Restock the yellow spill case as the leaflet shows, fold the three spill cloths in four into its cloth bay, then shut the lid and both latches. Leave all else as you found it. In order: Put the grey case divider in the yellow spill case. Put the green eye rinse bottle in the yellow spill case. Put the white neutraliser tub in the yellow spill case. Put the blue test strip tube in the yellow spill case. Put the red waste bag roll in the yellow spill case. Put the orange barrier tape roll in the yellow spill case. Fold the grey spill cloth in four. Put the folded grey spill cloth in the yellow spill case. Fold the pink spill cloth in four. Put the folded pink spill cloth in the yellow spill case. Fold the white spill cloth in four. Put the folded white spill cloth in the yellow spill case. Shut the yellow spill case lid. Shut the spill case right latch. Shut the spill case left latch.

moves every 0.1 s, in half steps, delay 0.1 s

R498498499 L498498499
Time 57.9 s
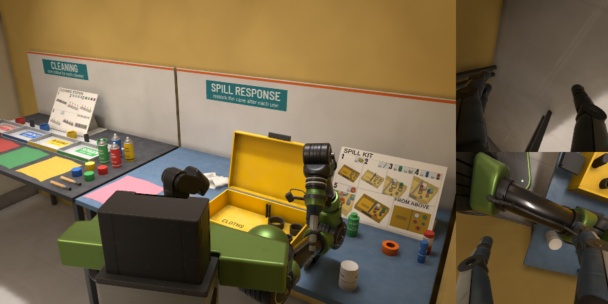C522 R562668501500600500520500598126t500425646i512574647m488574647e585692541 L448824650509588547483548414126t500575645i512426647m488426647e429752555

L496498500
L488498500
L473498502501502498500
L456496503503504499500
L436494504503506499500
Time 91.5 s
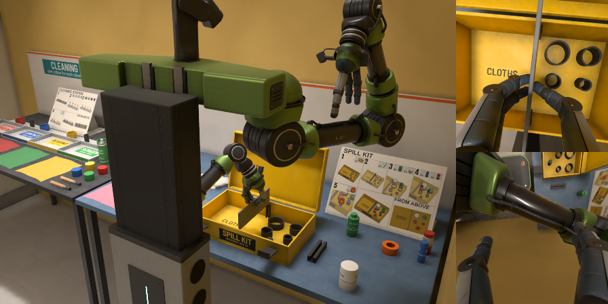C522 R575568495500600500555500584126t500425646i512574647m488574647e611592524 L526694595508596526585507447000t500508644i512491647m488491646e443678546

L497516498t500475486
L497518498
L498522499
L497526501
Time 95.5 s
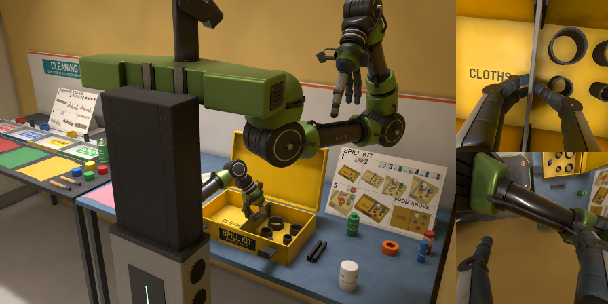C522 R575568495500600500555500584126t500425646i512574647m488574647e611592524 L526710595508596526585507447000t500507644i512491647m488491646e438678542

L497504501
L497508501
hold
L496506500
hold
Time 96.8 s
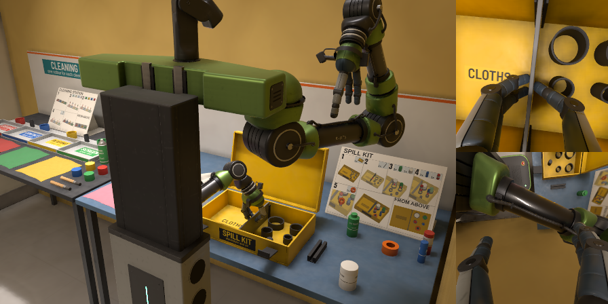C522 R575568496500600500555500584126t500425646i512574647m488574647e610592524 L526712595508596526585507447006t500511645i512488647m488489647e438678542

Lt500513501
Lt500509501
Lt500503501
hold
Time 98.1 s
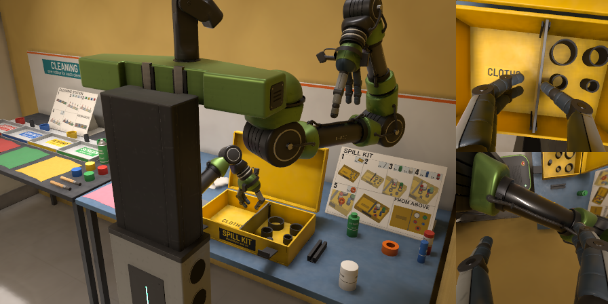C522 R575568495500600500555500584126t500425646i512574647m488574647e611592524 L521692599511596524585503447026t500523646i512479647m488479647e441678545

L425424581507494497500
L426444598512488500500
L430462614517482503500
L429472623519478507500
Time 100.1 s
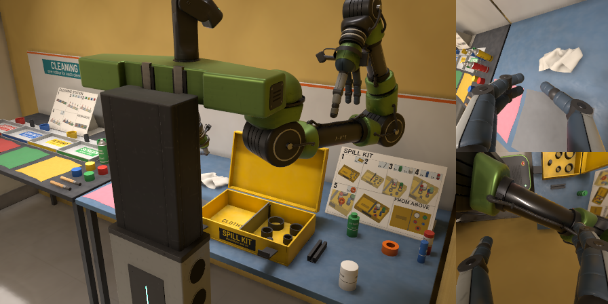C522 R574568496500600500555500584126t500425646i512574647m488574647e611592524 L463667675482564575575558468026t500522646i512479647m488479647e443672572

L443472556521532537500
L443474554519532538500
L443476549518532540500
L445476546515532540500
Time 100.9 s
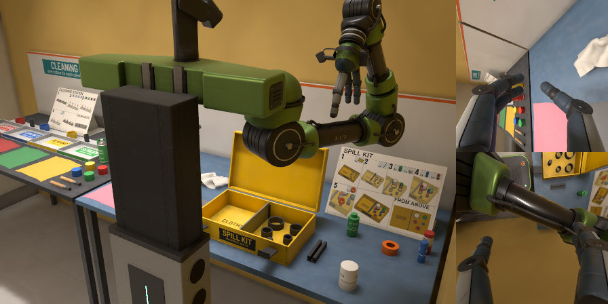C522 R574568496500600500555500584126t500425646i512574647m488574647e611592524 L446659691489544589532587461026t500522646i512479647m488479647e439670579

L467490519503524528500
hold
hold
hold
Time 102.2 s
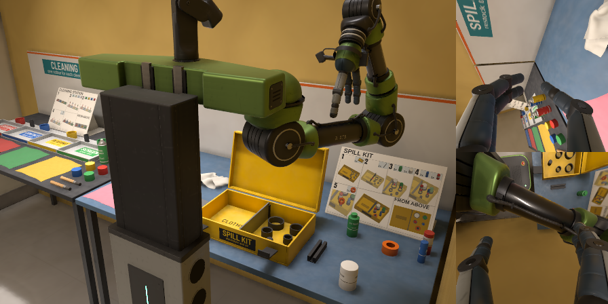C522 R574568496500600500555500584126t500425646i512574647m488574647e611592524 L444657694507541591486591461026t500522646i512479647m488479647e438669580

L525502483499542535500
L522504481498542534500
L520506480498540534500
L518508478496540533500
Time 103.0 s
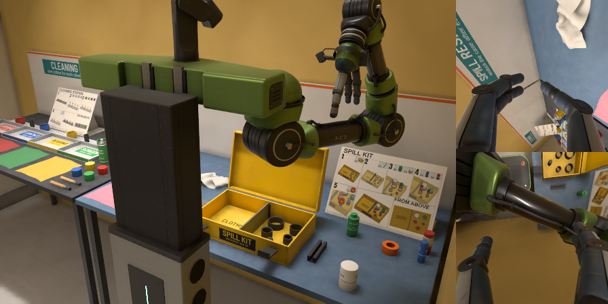C522 R574568496500600500555500584126t500425646i512574647m488574647e611592524 L452660687529550581440576475026t500522646i512479647m488479647e439670578

L512514470492540535500
L509516468492540535500
L507516467490540534500
L504516464490540534500
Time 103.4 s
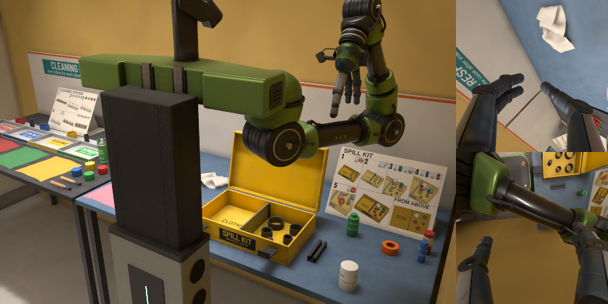C522 R574568496500600500555500584126t500425646i512574647m488574647e611592524 L454663682536560572423562487026t500522646i512479647m488479647e439671577

L501516465489538533500
L497516463489538533500
L496518462488538535500
L494518461488538535500
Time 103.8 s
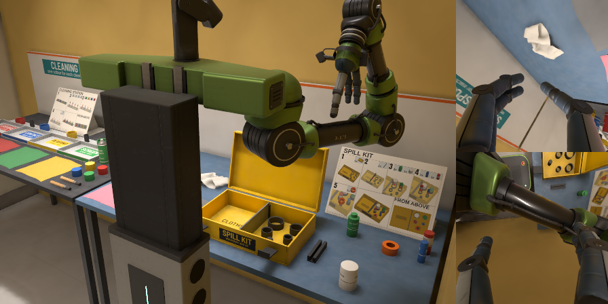C522 R574568496500600500555500584126t500425646i512574647m488574647e611592524 L454665677538570560412547501026t500522646i512479647m488479647e440671576

L492518460488538535500
L490516460486538534500
L486514458485538535500
L483514459483538534500
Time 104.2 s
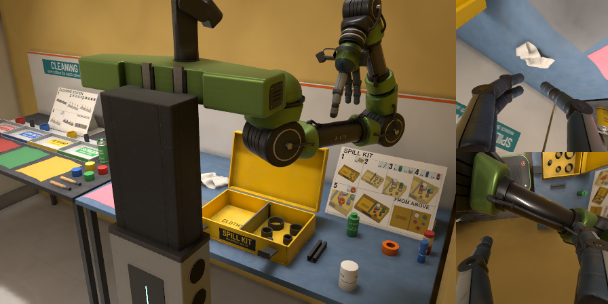C522 R574568496500600500555500584126t500425646i512574647m488574647e611592524 L453668670535581547406530517026t500522646i512479647m488479647e440672574

L482512458483536534500
L477512457483536534500
L476510456481536533500
L473508457480536535500
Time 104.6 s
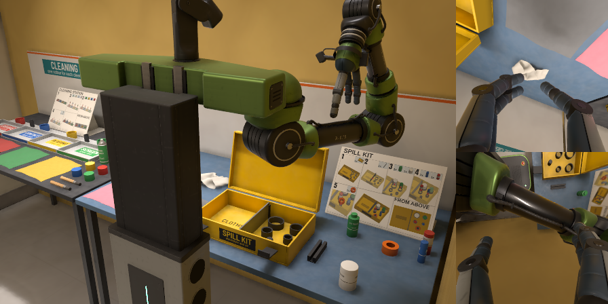C522 R574568496500600500555500584126t500425646i512574647m488574647e611592524 L449671664527590533407515533026t500522646i512479647m488479647e440672573

L473508457480536535500
L473506460481532533500
L475504465483528527500
L479502473486522522500
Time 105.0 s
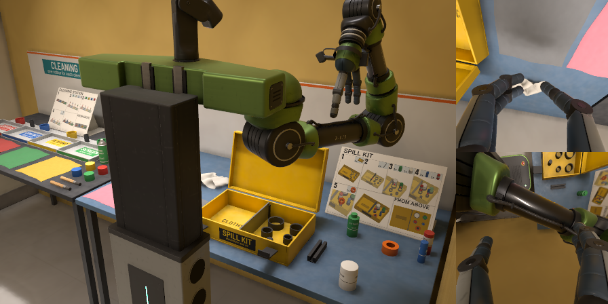C522 R574568496500600500555500584126t500425646i512574647m488574647e611592524 L445672657515597520413503549026t500522646i512479647m488479647e441673572

L484502480490516515500
L490500486
hold
hold
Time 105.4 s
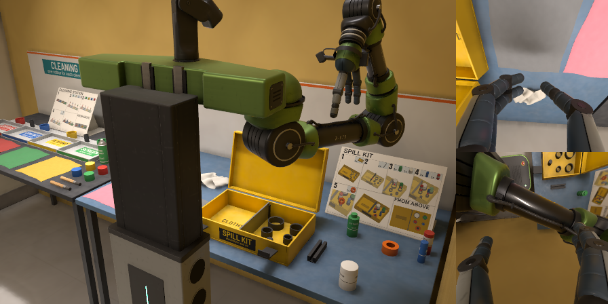C522 R574568496500600500555500584126t500425646i512574647m488574647e611592524 L443672655510598515416500555026t500522646i512479647m488479647e441673572

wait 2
R495498497498500503500t500508500i500492500m500492500
R492498495495498508500t500512500i500488500m500488500
R485496493491498518500t500511500i500489500m500489500
R479496492488496526500t500510499i500490499m500490499
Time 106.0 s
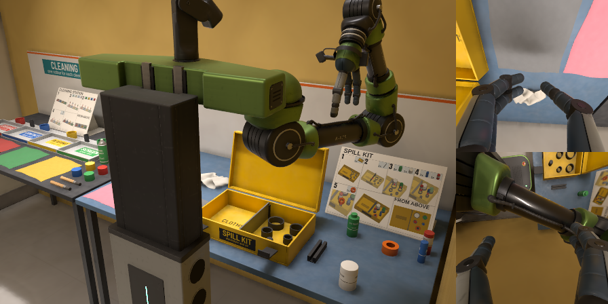C522 R574568495498600498554503584113t500434646i512564647m488564647e610593525 L443672655510598515416500555026t500522646i512479647m488479647e441673572

R476492490483496534500t500511500i500489500m500489500
R473490490482496540500t500511500i500489500m500489500
R470484491478496545500t500512500i500488500m500488500 L498500499
R472482492477496547500t500511500i500489500m500489500
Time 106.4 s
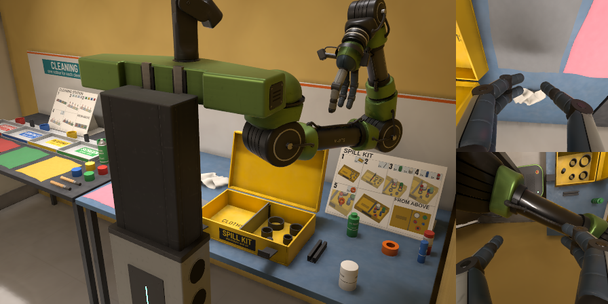C522 R570567494480597490551519584089t500446646i512552647m488552647e609599525 L443672655510598515416500555026t500522646i512479647m488479647e441673572

R474476493479496548500t500501500i500500499m500500499
R477474495478496550500t500509500i500493500m500493500
R479470499478498550500t500503500i500497500m500497500
R483468501478498550500t500504500i500495500m500495500
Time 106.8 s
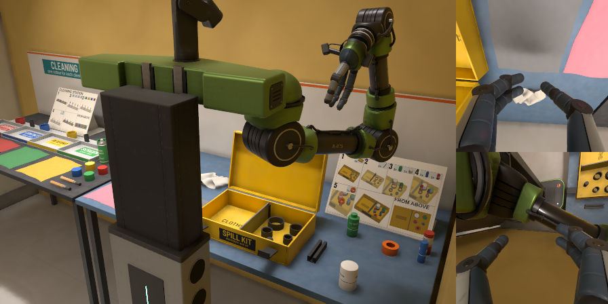C522 R566563493456587478541541581073t500455646i512545647m488545647e607607525 L443672655510598515416500555026t500522646i512479647m488479647e441673572

R488464504479498548500t500507499i500494500m500494500
R490462508479500548500t500518497i500486499m500486499
R494460510479500548500t500506499i500495500m500495500
R497460512479500548500t500495500i500503500m500503500
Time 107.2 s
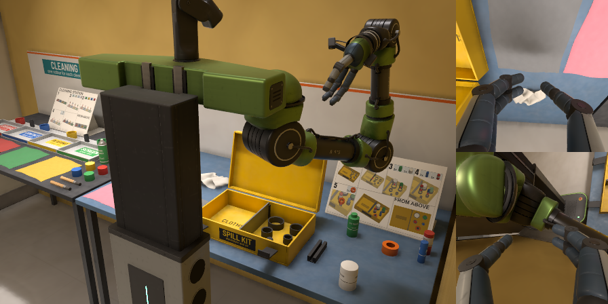C522 R563557494436570468527559576051t500467644i512535646m488535646e605615525 L443672655510598515416500555026t500522646i512479647m488479647e441673572

R502458515478502550500
R506458520478502550500
R511456524478504550500
R513456527479504548500
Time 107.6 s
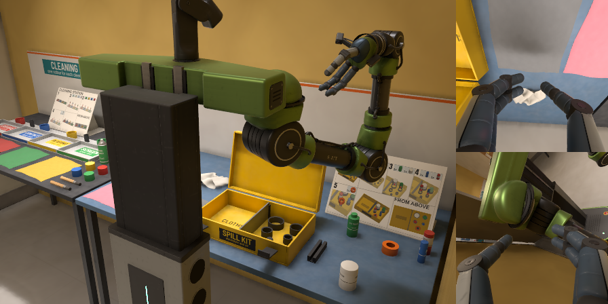C522 R563550496420546462510573568065t500459645i512540647m488540647e601623524 L443672655510598515416500555026t500522646i512479647m488479647e441673572

R514454530479504548500
R513454532479506548500
R511452535479508548500
R508450536479510548500
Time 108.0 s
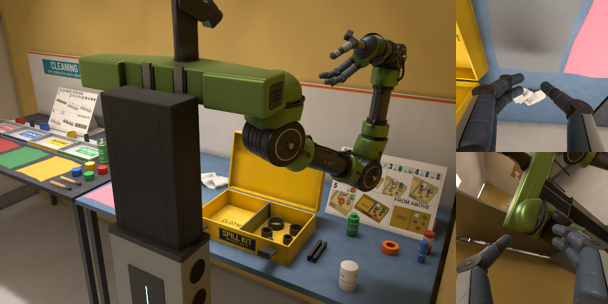C522 R566543501410520460492580559065t500458645i512541646m488541646e598630523 L443672655510598515416500555026t500522646i512479647m488479647e441673572

R508448540480512547500
R509448541480514547500
R512450545480516547500
R516452550479518548500
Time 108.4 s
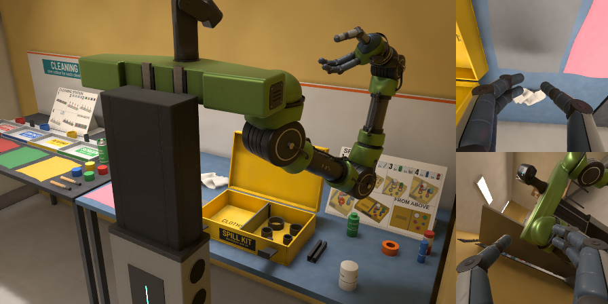C522 R567534508407493465475582551066t500458645i512541646m488541646e594636523 L443672655510598515416500555026t500522646i512479647m488479647e441673572

R521456553478518545500
R524460555478518545500
R528464560477520544500
R532468562477520544500
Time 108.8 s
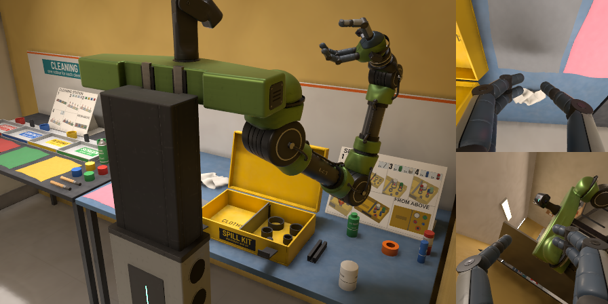C522 R571527517409467476459579545066t500458645i512541646m488541646e590641522 L443672655510598515416500555026t500522646i512479647m488479647e441673572

R537472566475522543500
R538476567473522542500
R543482570473524542500
R545488571473524540500
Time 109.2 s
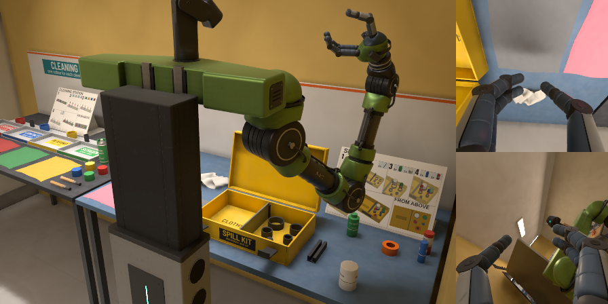C522 R577522528417444492446574540066t500458645i512541646m488541646e586646520 L443672655510598515416500555026t500522646i512479647m488479647e441673572

R548494573473524540500
R550500574471524538500
R552508575471524538500
R554514576469524537500
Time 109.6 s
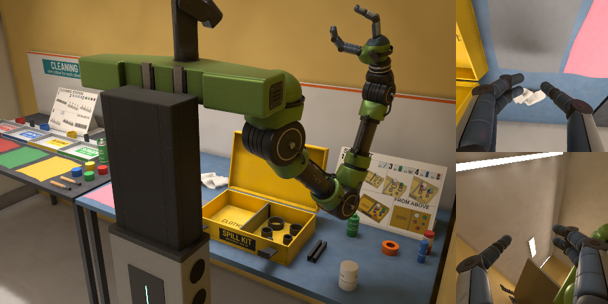C522 R585520540431428511436567537066t500458645i512541646m488541646e582651519 L443672655510598515416500555026t500522646i512479647m488479647e441673572

R555522575469524535500
R556528576467524534500
R557534574467524534500
R557540574465526533500
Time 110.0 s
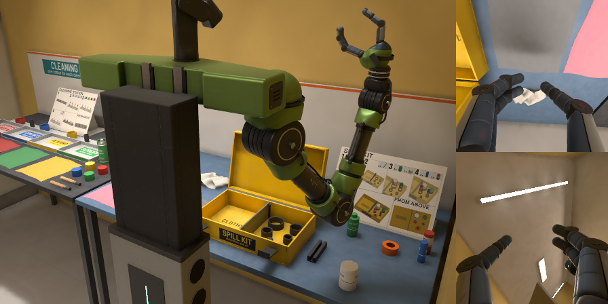C522 R594523552448421532429561535066t500458645i512541646m488541646e577655517 L443672655510598515416500555026t500522646i512479647m488479647e441673572

R557548571464526531500
R557554571464524531500
R556560568464524531500
R556566568462524530500
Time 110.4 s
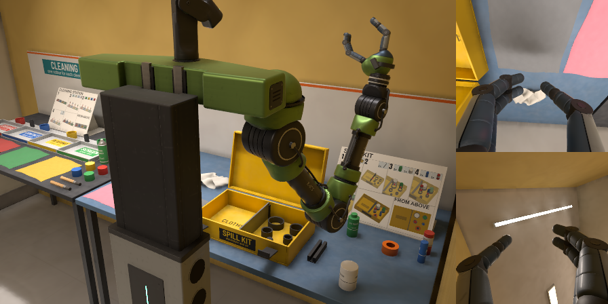C522 R604531564467421552423554534066t500458645i512541646m488541646e573659515 L443672655510598515416500555026t500522646i512479647m488479647e441673572

R554572567460524527500
R554576567458524525500
R552582564458522525500
R550586563456522524500
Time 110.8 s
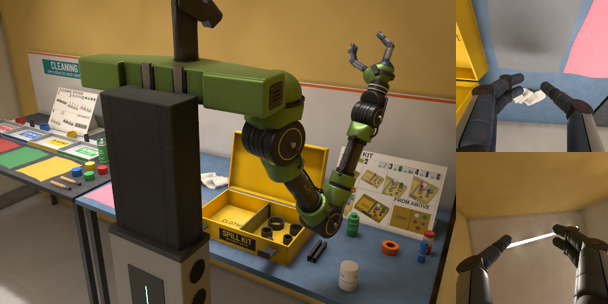C522 R613542576486431571420550533066t500458645i512541646m488541646e569662513 L443672655510598515416500555026t500522646i512479647m488479647e441673572

R547592556456522524500
R544596554456520522500
R541602547456520522500
R539606543454518521500
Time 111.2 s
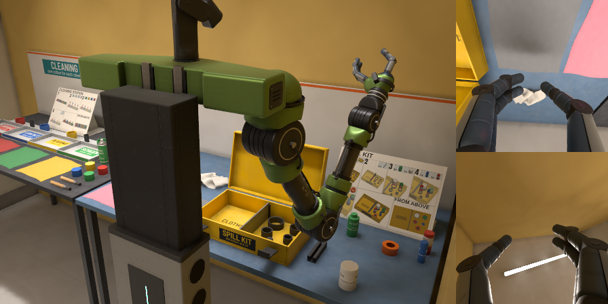C522 R621557586503448586417547531066t500458645i512541646m488541646e566665511 L443672655510598515416500555026t500522646i512479647m488479647e441673572

R535610539454518521500
R531614534452516520500
R525616528452516520500
R521614523453514518500
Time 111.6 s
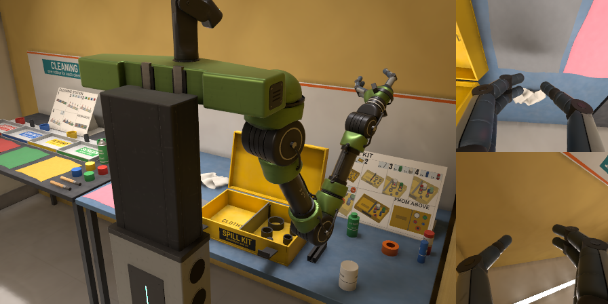C522 R627575592516472595415545528066t500458645i512541646m488541646e562667509 L443672655510598515416500555026t500522646i512479647m488479647e441673572

R512584515465510514500
R507548507
R502520501
hold
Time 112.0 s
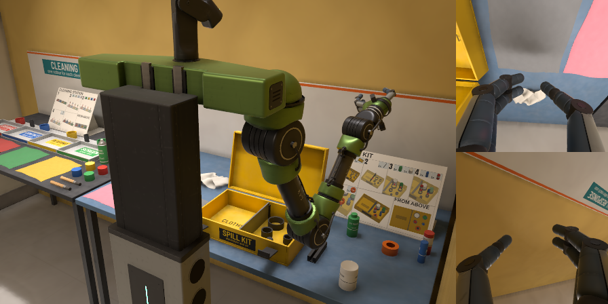C522 R629588595522490597413544524066t500458645i512541646m488541646e560668509 L443672655510598515416500555026t500522646i512479647m488479647e441673572

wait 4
R498496496
hold
hold
hold
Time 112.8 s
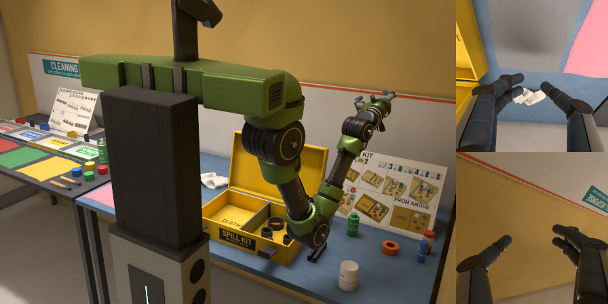C522 R629588595522491597413544524066t500458645i512541646m488541646e560668509 L443672655510598515416500555026t500522646i512479647m488479647e441673572

R501536498485502505500
R503574502471506512500
R503608502457508516500
R503620499453508518500
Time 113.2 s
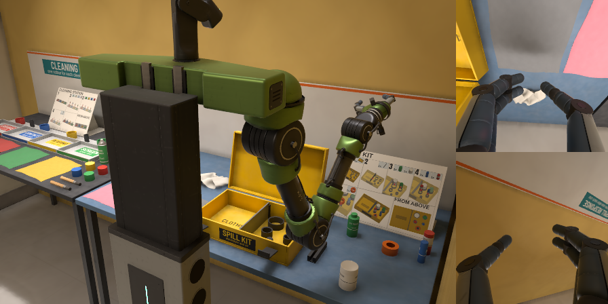C522 R630597595525503597412542521066t500458645i512541646m488541646e559669508 L443672655510598515416500555026t500522646i512479647m488479647e441673572

R499624494451506518500
R495626490449506517500
R488624485449504517500
R486624481447504516500
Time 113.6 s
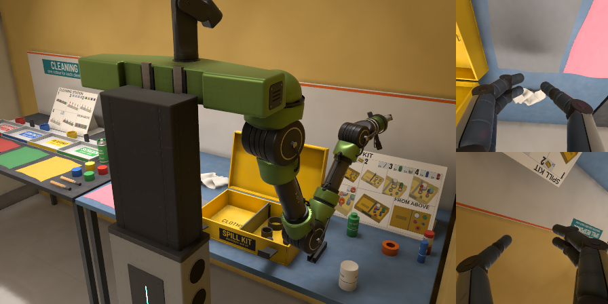C522 R630617594526530592409539514066t500458645i512541646m488541646e556670506 L443672655510598515416500555026t500522646i512479647m488479647e441673572

R486622484448502515500
R490618486448500515500
R494614494448496512500
R498610499449494510500
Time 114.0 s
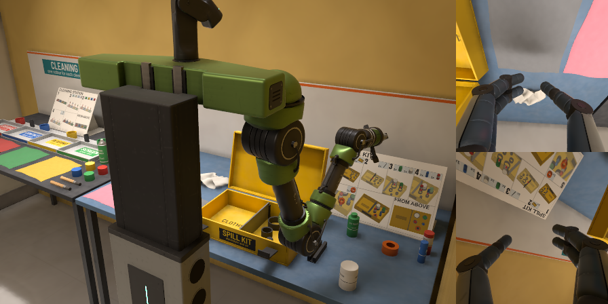C522 R628637592523556580406534504066t500458645i512541646m488541646e553671505 L443672655510598515416500555026t500522646i512479647m488479647e441673572

R501606503448492507500
R501602503448492507500
R499598502448490507500
R496596500448488507500
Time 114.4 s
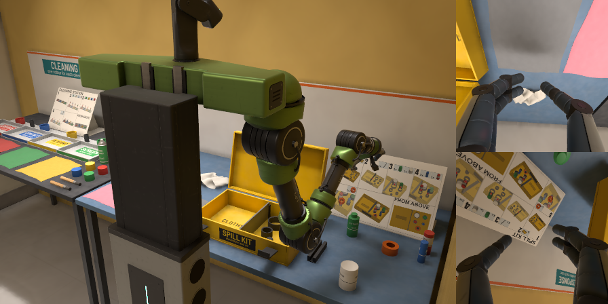C522 R628654593517576562405529491066t500458645i512541646m488541646e554670508 L443672655510598515416500555026t500522646i512479647m488479647e441673572

R493592496448486507500
R491588492448486507500
R489584488448486507500
R486580484450484508500
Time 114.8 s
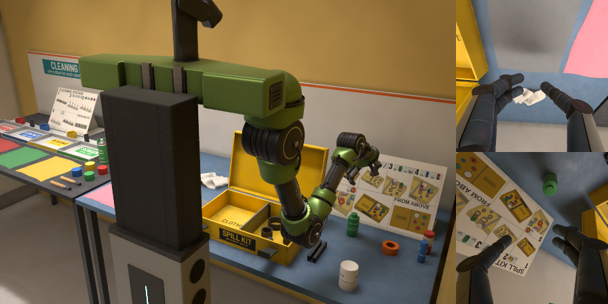C522 R627669591510591540405521477066t500458645i512541646m488541646e556668511 L443672655510598515416500555026t500522646i512479647m488479647e441673572

R483574482451482507500
R482570479452482508500
R482562479455482507500
R482552479460484508500
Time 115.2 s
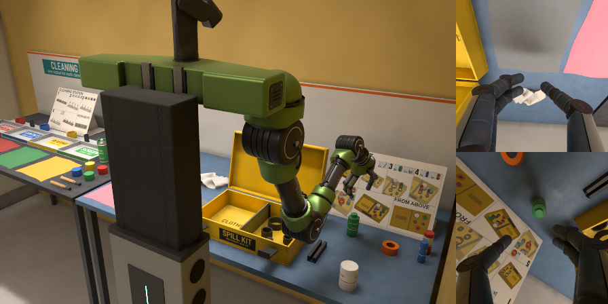C522 R624680588504599515407509464066t500458645i512541646m488541646e557667514 L443672655510598515416500555026t500522646i512479647m488479647e441673572

R487538483470488507500
R490526486478492505500
R494514491
hold
